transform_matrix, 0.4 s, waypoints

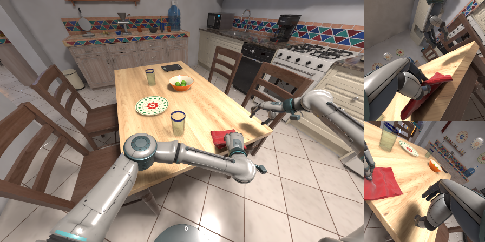R 594 -422 103, 12 10 -99, 77 62 16, 50, tips 15 15 122, 21 80 123, 4 80 123, -13 80 120, -28 82 106. L 497 -275 41, 56 -15 -81, -79 20 -58, 0, tips 15 -38 123, 21 -54 121, 4 -49 124, -13 -48 119, -27 -49 106. Camera 133 -3 539, 73 -3 -69, -4 -100 0
right matrix: -0.630 0.767 0.124 0.594 0.776 0.622 0.103 -0.422 0.002 0.161 -0.987 0.103; gripper: 0.050; thumb: 0.015 0.015 0.122; index: 0.021 0.080 0.123; middle: 0.004 0.080 0.123; ring: -0.013 0.080 0.120; little: -0.028 0.082 0.106
left matrix: -0.244 -0.791 0.561 0.497 -0.970 0.196 -0.146 -0.275 0.005 -0.580 -0.815 0.041; gripper: 0.000; thumb: 0.015 -0.038 0.123; index: 0.021 -0.054 0.121; middle: 0.004 -0.049 0.124; ring: -0.013 -0.048 0.119; little: -0.027 -0.049 0.106

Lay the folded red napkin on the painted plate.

right matrix: -0.630 0.767 0.124 0.594 0.777 0.621 0.103 -0.422 0.002 0.161 -0.987 0.103; gripper: 0.049; index: 0.021 0.079 0.123; ring: -0.013 0.081 0.120
left matrix: -0.245 -0.800 0.547 0.501 -0.970 0.201 -0.140 -0.276 0.002 -0.565 -0.825 0.047; thumb: 0.015 -0.045 0.120; index: 0.021 -0.050 0.120; middle: 0.004 -0.046 0.122; little: -0.027 -0.050 0.106
